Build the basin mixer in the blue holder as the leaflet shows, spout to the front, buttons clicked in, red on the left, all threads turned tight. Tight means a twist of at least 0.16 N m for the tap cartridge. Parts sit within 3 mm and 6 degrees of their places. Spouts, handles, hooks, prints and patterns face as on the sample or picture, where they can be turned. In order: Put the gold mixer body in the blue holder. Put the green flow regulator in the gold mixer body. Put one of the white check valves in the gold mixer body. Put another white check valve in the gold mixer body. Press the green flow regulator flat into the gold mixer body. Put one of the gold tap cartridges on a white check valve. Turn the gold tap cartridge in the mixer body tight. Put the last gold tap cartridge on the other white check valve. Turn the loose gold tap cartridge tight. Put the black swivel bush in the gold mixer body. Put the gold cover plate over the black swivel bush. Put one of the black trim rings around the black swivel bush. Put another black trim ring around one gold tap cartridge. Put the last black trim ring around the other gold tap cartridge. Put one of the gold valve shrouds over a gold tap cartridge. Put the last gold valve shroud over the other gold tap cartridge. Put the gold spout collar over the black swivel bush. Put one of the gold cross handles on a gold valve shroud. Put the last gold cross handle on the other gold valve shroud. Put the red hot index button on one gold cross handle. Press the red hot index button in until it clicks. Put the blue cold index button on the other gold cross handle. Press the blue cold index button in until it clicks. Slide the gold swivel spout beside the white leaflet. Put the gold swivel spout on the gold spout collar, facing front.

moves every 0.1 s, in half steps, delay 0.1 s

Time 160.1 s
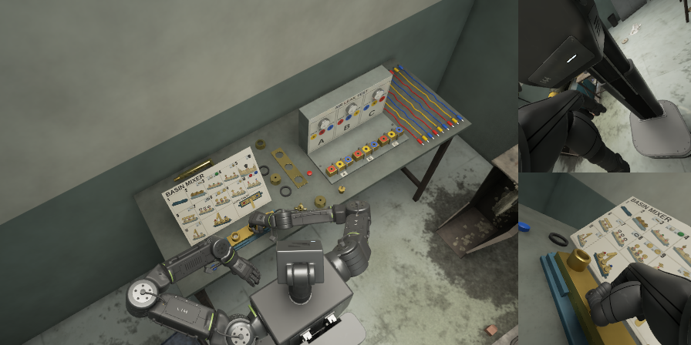C558 R460917429469595504413470540000t532537566i515539604m505534554r492532549l481531545e568872419 L457872359500600501414499552077t512507604i518418606m504415605r490415602l476415587e388805325

hold
hold
R502532501
R503534500
hold
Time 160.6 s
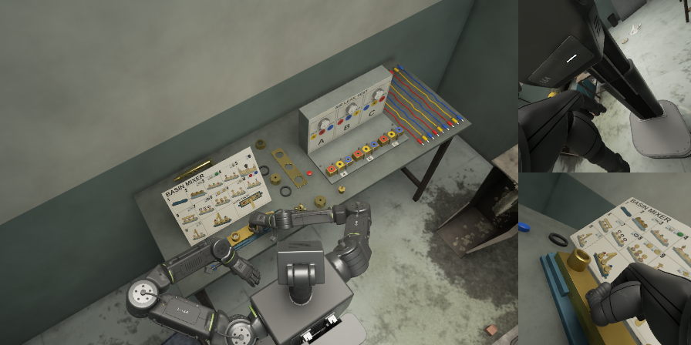C558 R460917429469595504413470540000t532537566i515539604m505534554r492532549l481531545e568872419 L457872359500600501414499552077t512507604i518418606m504415605r490415602l476415587e388805325

hold
R500534500
Ri500499500
hold
R500532500
R503518500
R504502498498500499500
